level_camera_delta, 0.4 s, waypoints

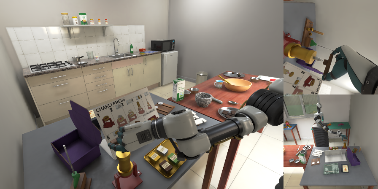R -87 344 385, -63 42 66, -73 -1 -69, 57, tips 16 -3 125, 15 93 126, 6 45 63, -10 42 56, -22 42 51. Base. Camera 594, -2 41 91, 100 5 0

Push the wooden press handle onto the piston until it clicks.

R500514500500501500485t500520501i501480500m500500500r499500501l501499501 B501500500
